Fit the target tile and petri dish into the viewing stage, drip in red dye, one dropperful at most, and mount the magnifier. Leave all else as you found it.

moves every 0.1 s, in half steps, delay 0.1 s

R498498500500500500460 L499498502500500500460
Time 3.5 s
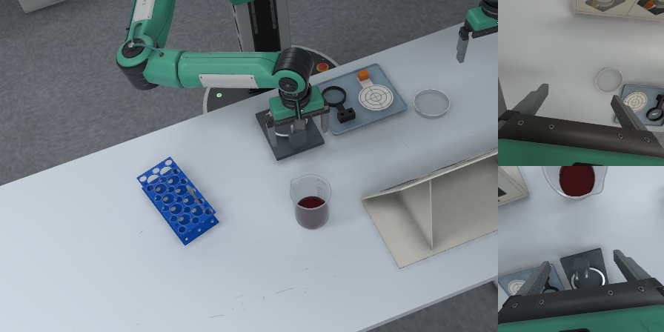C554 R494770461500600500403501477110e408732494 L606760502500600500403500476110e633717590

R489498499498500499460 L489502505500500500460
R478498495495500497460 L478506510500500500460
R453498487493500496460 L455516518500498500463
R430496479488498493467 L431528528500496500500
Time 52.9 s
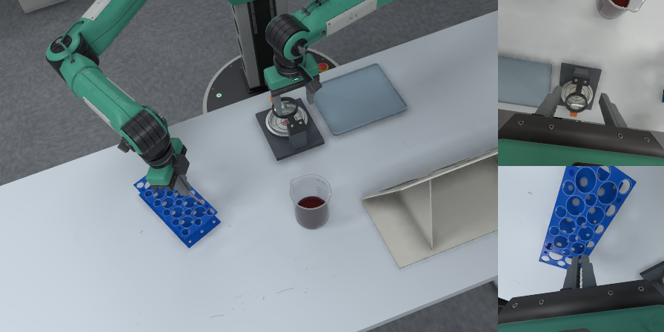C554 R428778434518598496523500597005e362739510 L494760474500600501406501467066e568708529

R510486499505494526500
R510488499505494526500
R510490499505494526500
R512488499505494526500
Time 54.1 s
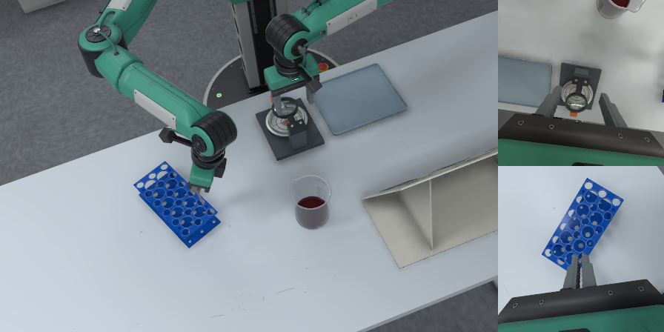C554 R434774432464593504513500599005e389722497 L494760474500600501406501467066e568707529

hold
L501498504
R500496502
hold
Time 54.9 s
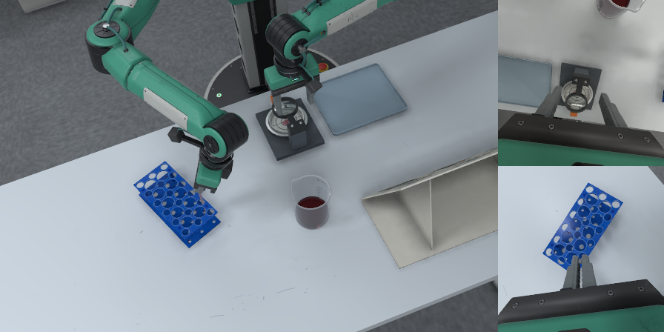C554 R435774432458591505512500599005e393720496 L494760474500600501406500467066e568707529

R500510502e512490497
Re508502498
hold
hold
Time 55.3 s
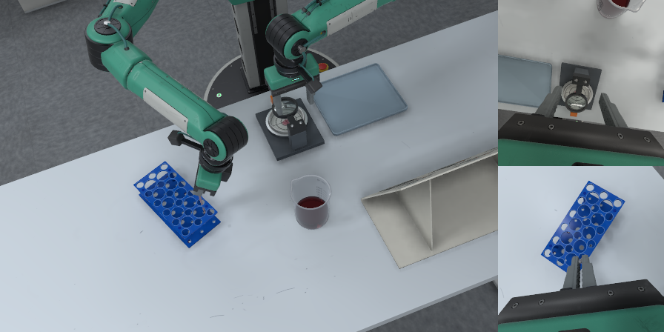C554 R435776432458591505512500599005e393718497 L494760474500600501406500467066e568707529

hold
hold
R500498502500500500537
hold
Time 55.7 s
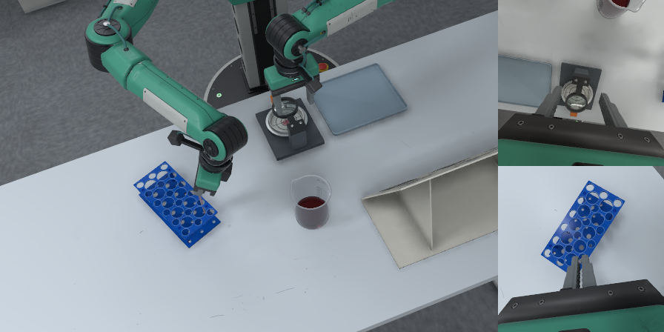C554 R435776432458591505512500599005e393718497 L494760474500600501406500467066e568708529

hold
hold
R503490503
R505476503
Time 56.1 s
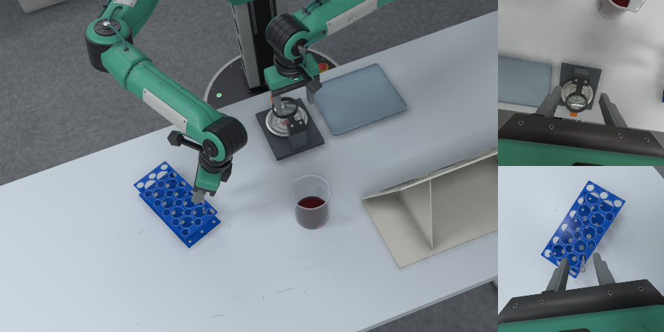C554 R435776432458591505512500599042e393718497 L494760474500600501406500467066e568708529

R511452501e518468499
R515428500e527444501
R516422500e532436504
R513438501e528454503
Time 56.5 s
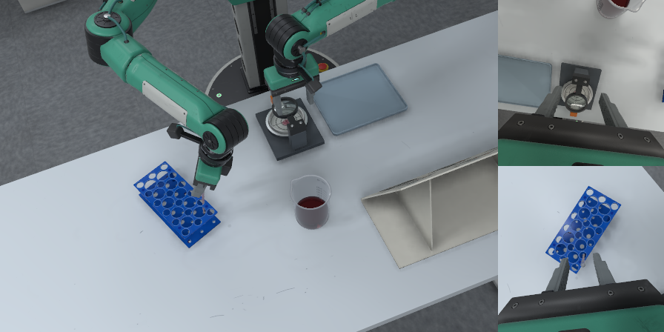C554 R436768432458591505512500599042e395712497 L494760474500600501406501467066e568707529

R507462502e520478499
hold
hold
hold
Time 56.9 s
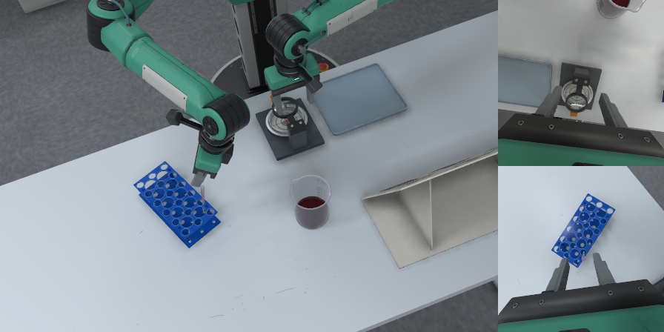C554 R438759432458591505512500599042e398705498 L494760474500600501406500467066e568707529

hold
hold
hold
hold
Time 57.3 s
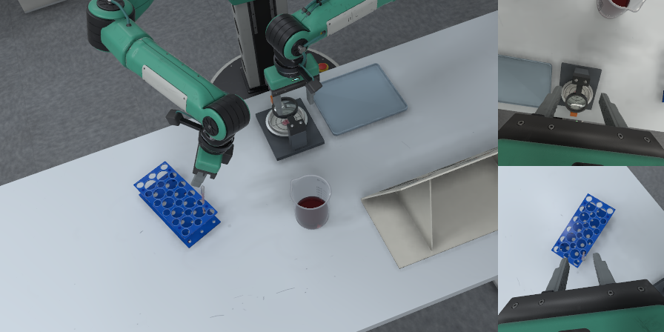C554 R438760432458591505512500599042e398705498 L494760474500600501406500467066e568707529

hold
hold
hold
hold
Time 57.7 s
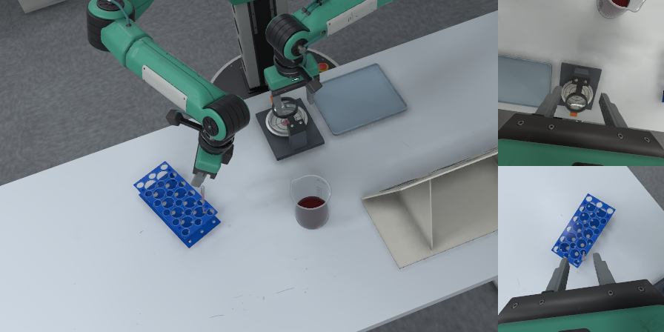C554 R438760432458591505512500599042e398705498 L494760474500600501406500467066e568707529

hold
hold
hold
hold
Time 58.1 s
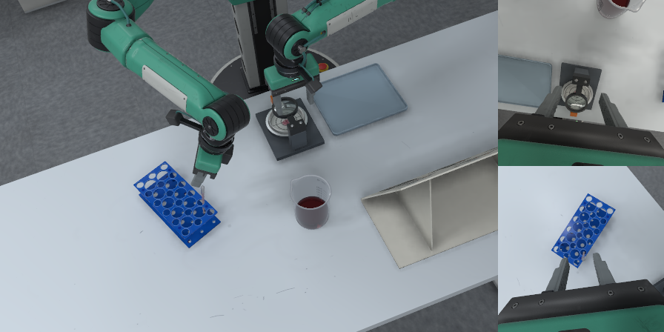C554 R438760432458591505512500599042e398705498 L494760474500600501406500467066e568707529

hold
hold
hold
hold
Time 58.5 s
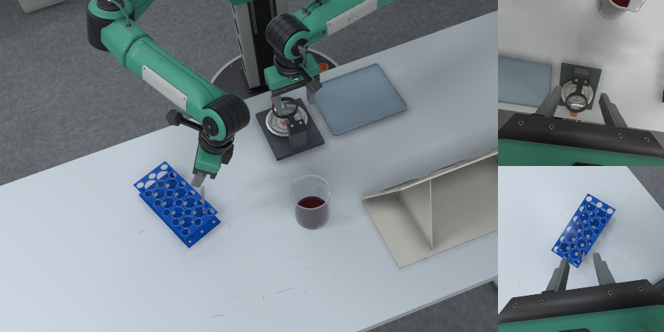C554 R438760432458591505512500599042e398705498 L494760474500600501406500467066e568707529

done
